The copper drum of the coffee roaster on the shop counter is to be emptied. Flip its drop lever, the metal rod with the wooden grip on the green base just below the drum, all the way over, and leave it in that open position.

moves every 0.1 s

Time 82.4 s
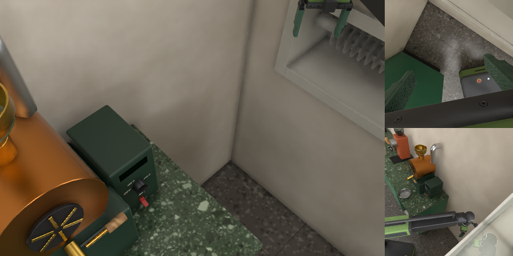C553 R589689477500600500600500498110e596622453

R500500500500500500493
R494500497501498499500
R486500492503496499485
R474499484506492497500
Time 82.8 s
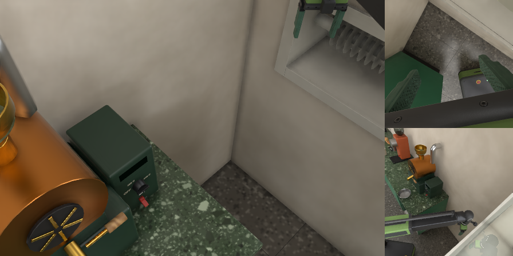C553 R587689476501600502600499501095e595622452

R463498476509488496492
R453497469512484495500
R447495465514482494493
R444494462515481494500
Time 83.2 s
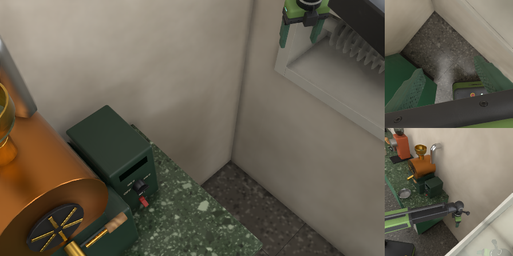C553 R574688467505599514599493515080e581622435

R443492460515480494492
R444491458514480494500
R446489458514480494493
R447487457515480494500
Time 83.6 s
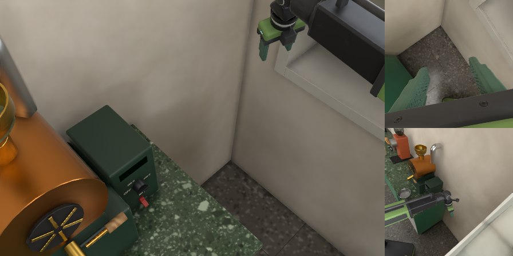C553 R553685452507594533591480537065e565622412

R448486456515480494493
R449485455515480494500
R449484454514480494492
R451482453515481494500
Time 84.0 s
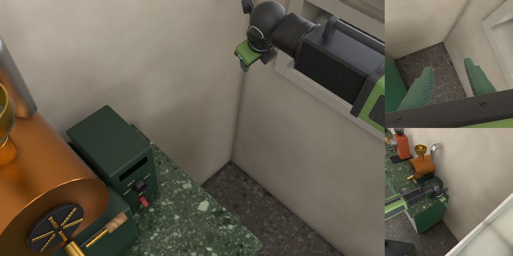C553 R536680437504586550579466552050e553622389

R452481452515481494500
R453480451515480494500
R454479450514480494500
R455478449515480494500
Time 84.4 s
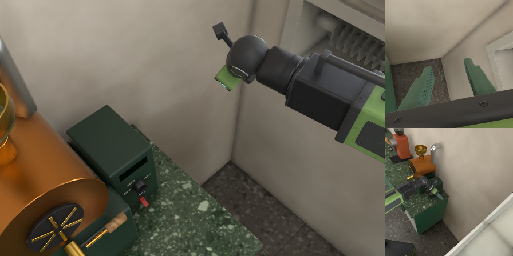C553 R523674423498578563565453560050e544622366

R457478448515480494500
R458477446515480494500
R460477445515480494500
R460476444515480494500
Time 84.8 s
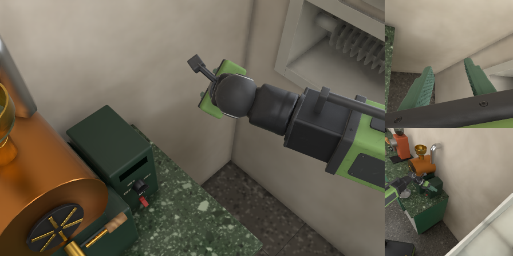C553 R507666403487565574545437563050e539622345

R462476444515480494500
R463476443515480494500
R464476441515480494500
R465477440515480494500
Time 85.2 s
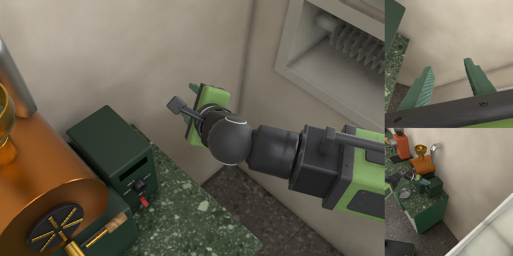C553 R495658384474554580526424560050e537622326

R466477438515480494500
R467477438515480494500
R469477437515480494500
R471478436515480494500
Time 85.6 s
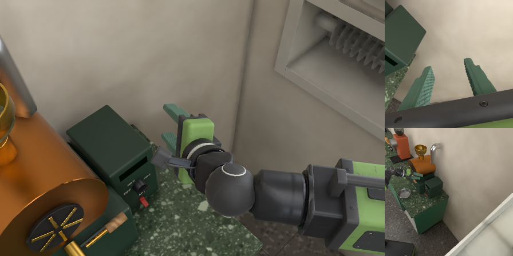C553 R486651366461544581509415551050e537622308

R472479434515480494500
R473480433515480494500
R474481432515480494500
R477483435514481494500
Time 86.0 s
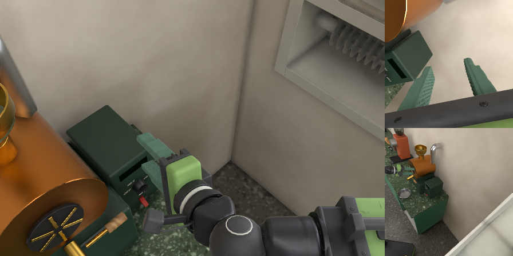C553 R476644341444533576491406534050e538622292

R482486446512484495500
R489491466
hold
hold
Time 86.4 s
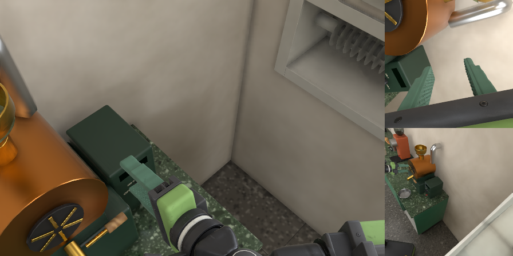C553 R472641330437529572484404525050e539622284

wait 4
R501500501
hold
hold
hold
R500500501
R500502501
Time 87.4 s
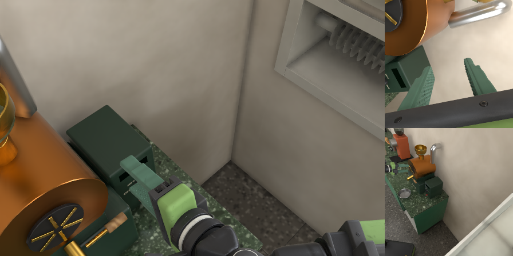C553 R472641330437529572484404525050e539622284

R500507501e501507501
R500513500e501513500
R500519500e501519500
R500524500e501524500
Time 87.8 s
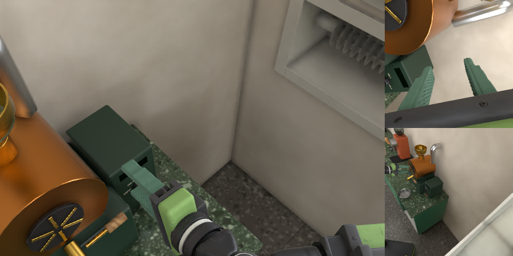C553 R472645330437529572484404525050e539625284

R500529500e500527501
R500534500e500529501
R500536500e500529502
R500534501e500529501
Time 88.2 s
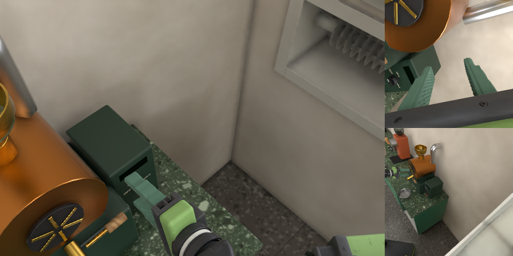C553 R472656330437530572484405526050e539634284

R500533501e500529501
R500532500e500529501
R500532500e501529500
R500532500e501529500
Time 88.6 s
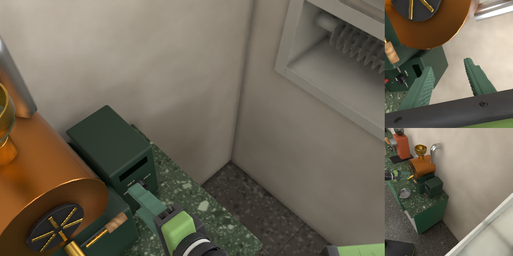C553 R472665330437530572483405526050e539644284

R500533500e500529501
R500533500e500529501
R500533500e501529501
R500532500e501529501
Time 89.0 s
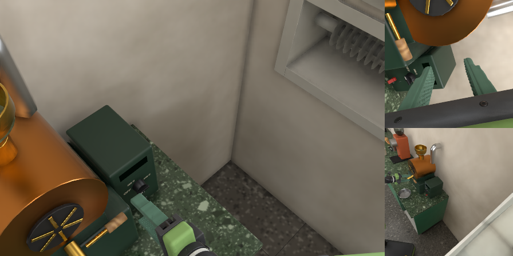C553 R472676330437531572483405526050e539654284

R500531500e501529501
R500531501e501529501
R500532501e501529501
R500532501e501529501
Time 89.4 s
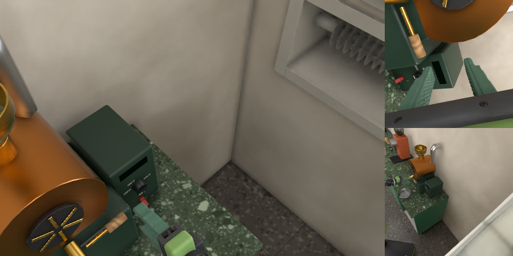C553 R472685330437530572483405526050e539664284

R500532500e501529500
R500532500e501529500
R500532500e501529500
R501532500e501529501
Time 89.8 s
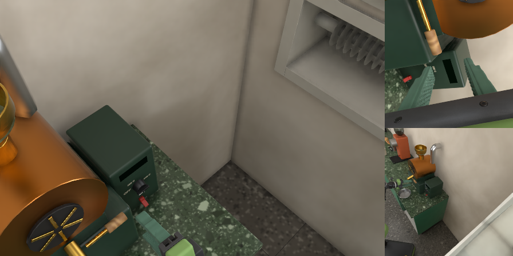C553 R472696330437531572483405526050e539674284

R501531500e501529500
R500527500e502529500
R500522500e501526500
R500516500e501519500
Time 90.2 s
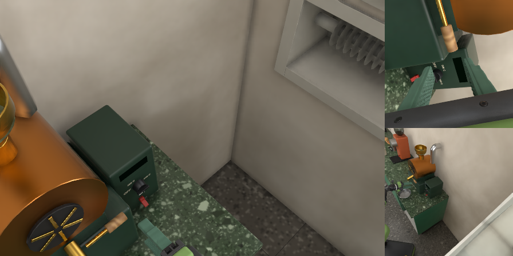C553 R472705330437529572484404525050e539684284

R500509500e501511500
hold
hold
hold
R493500503500499500500
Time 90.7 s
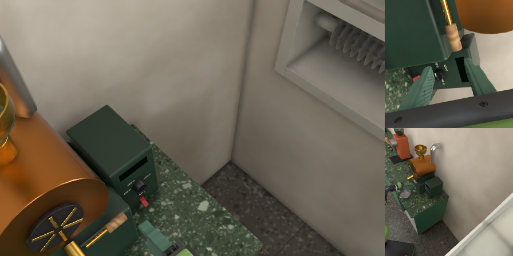C553 R472706330437529572484404525050e539687284

R484501507500498499500
R473501511501497498500
R466502513501497498500
R464501514501496498500
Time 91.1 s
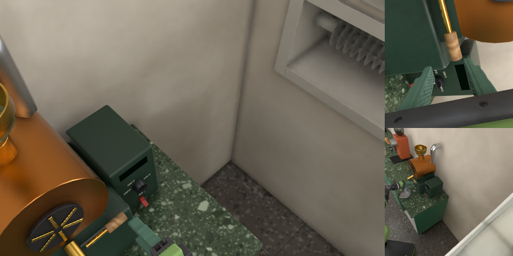C553 R467707332436529571483404524050e533687287

R466501515501497498500
R472500513501497499500
R478500510501498499500
R485500507
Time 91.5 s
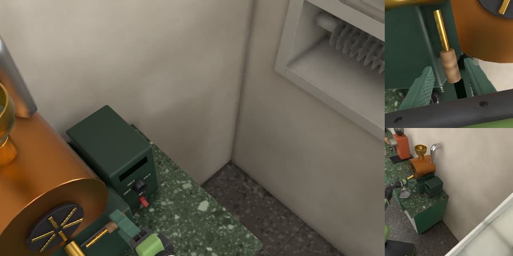C553 R455707337434530569480405522050e524687291

R490500505
R495500502500499500500
R498500501
hold
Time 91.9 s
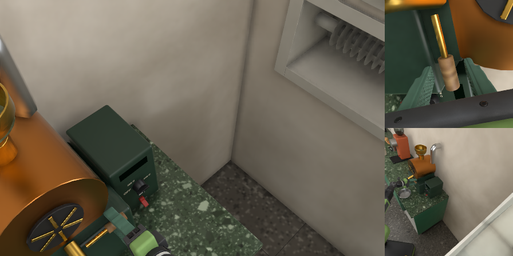C553 R453707338434530568479405522050e522687292

R500500500500499500465
hold
R500500501500500500500
hold
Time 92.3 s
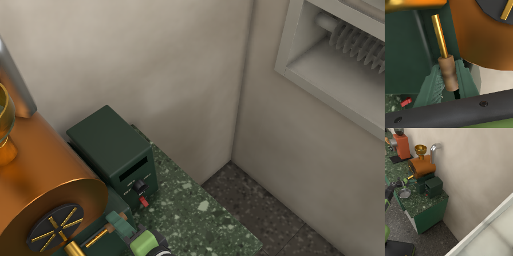C553 R453707338433530568479405522023e522687292

hold
hold
hold
R500500501500500500490
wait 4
R500497501504499498500
R500494500508498496500
R499489500514496493500
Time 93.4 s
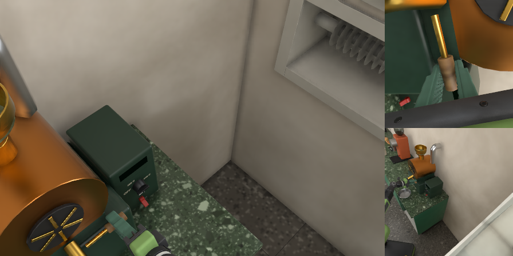C553 R453707338433529568478404519021e522687292

R499485499518495491500
R498482498522493489500
R497481497523493488500
R496480496524493487500
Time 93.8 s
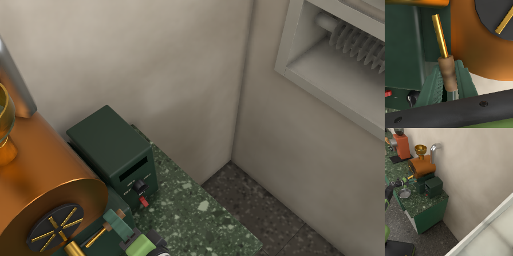C553 R452702338433523571467405500021e522687291

R495480495524493487500
R494481494525493486500
R493481493524493486500
R493482492524494486500
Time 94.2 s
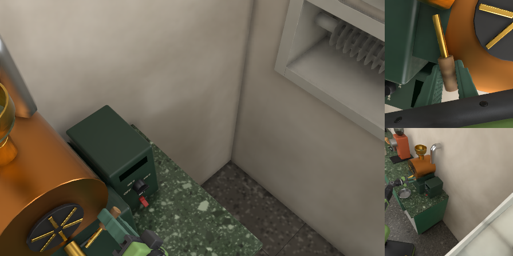C553 R450697337432515572455414475022e521687289

R492483491524495485500
R491485490523495485500
R491486490523495485500
R491488490521496486500
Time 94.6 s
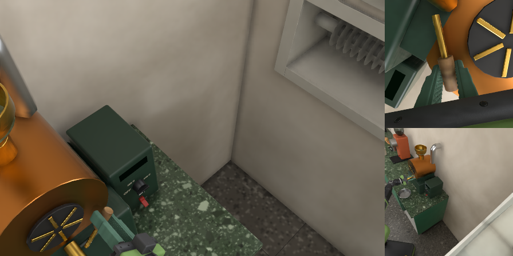C553 R448692334432508573445429457022e519687287

R492490490519496487500
R493492491516497489500
R494494492513498490500
R495495493510498492500
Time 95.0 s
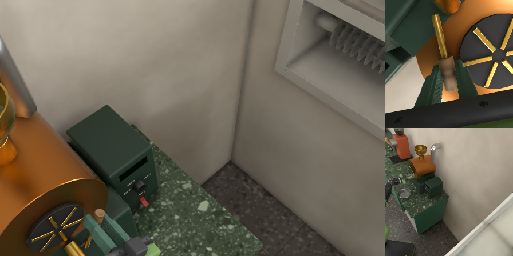C553 R446689332431503572438447443022e517687285

R496497494508498494500
hold
R498498496
hold
